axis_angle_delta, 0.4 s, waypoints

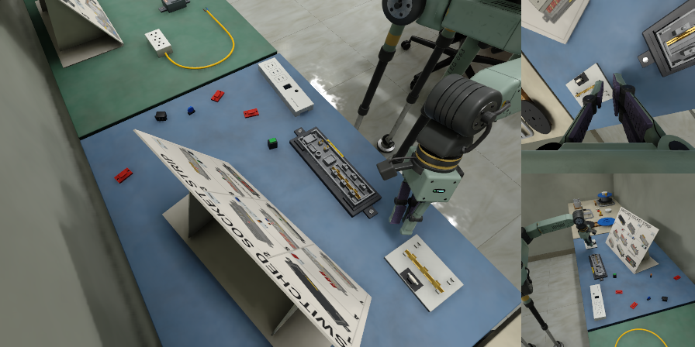R 505 500 71, 14 30 -94, -32 -89 -33, 15. Base. Camera 825 627 632, -14 -49 -86, -95 31 -2

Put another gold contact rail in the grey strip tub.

position: -1.5 3.7 -0.1; rotation: 0.29 0.29 -0.91 36.0
